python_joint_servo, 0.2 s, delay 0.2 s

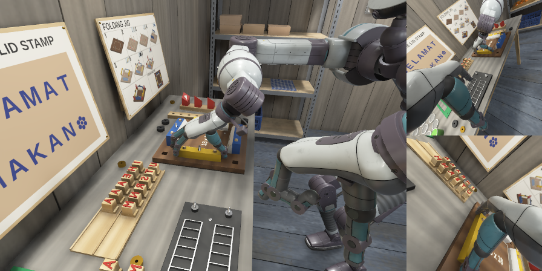R joints 126 16 -95 95 51 -98 88, 803 57 41, -1 -23 -97, 97 -25 5, 119, tips 21 -26 145, 30 132 150, 5 139 151. L joints 145 75 -97 89 121 -76 -47, 711 488 212, 0 0 -100, -50 87 0, 81, tips 22 10 153, 22 -128 153, 9 -55 93. Torso joints 291. Camera 893 695 479, -14 -86 -50, -99 15 1
right.servo_j([2.198, 0.276, -1.664, 1.649, 0.882, -1.716, 1.531])
right.gripper.move(0.119)
right.move_thumb(0.021, -0.026, 0.145)
right.move_index(0.030, 0.132, 0.150)
right.move_middle(0.005, 0.139, 0.151)
left.servo_j([2.529, 1.317, -1.700, 1.552, 2.118, -1.323, -0.821])
left.gripper.move(0.081)
left.move_thumb(0.022, 0.010, 0.153)
left.move_index(0.022, -0.128, 0.153)
left.move_middle(0.009, -0.055, 0.093)
torso.move(0.291)

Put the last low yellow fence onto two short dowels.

right.servo_j([2.197, 0.276, -1.665, 1.650, 0.880, -1.715, 1.531])
right.move_thumb(0.021, -0.027, 0.144)
right.move_index(0.030, 0.134, 0.149)
right.move_middle(0.005, 0.141, 0.150)
left.servo_j([2.529, 1.317, -1.700, 1.551, 2.118, -1.323, -0.822])
left.gripper.move(0.056)
left.move_thumb(0.022, -0.009, 0.154)
left.move_index(0.022, -0.113, 0.155)
left.move_middle(0.008, -0.055, 0.094)
